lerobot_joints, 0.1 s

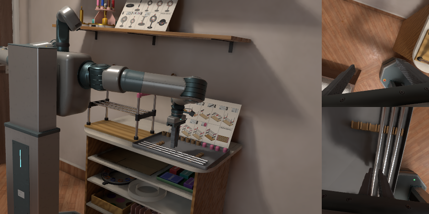R joints 98 82 -118 123 -100 73 -45, 421 -470 52, 0 0 -100, -100 5 0, 16. L joints 94 84 -77 122 -80 104 -118, 419 480 261, 0 0 -100, 39 -92 0, 128. Torso joints 664. Base. Camera -956 -1132 602, 85 47 -22, 50 -86 8
{"right_j1.pos": 98.0, "right_j2.pos": 81.8, "right_j3.pos": -117.8, "right_j4.pos": 122.5, "right_j5.pos": -99.9, "right_j6.pos": 72.9, "right_j7.pos": -45.1, "right_grip.pos": 13, "left_j1.pos": 94.0, "left_j2.pos": 84.0, "left_j3.pos": -76.8, "left_j4.pos": 122.3, "left_j5.pos": -80.3, "left_j6.pos": 104.2, "left_j7.pos": -117.7, "left_grip.pos": 100, "t1.pos": 664.4, "forward.pos": 0.0, "left.pos": 0.0, "turn_left.pos": 0.0}

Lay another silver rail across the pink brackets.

{"right_j1.pos": 96.3, "right_j2.pos": 80.7, "right_j3.pos": -120.6, "right_j4.pos": 121.0, "right_j5.pos": -102.5, "right_j6.pos": 68.9, "right_j7.pos": -44.6, "right_grip.pos": 13, "left_j1.pos": 94.0, "left_j2.pos": 84.0, "left_j3.pos": -76.8, "left_j4.pos": 122.3, "left_j5.pos": -80.3, "left_j6.pos": 104.2, "left_j7.pos": -117.7, "left_grip.pos": 100, "t1.pos": 664.6, "forward.pos": 0.0, "left.pos": 0.0, "turn_left.pos": 0.0}
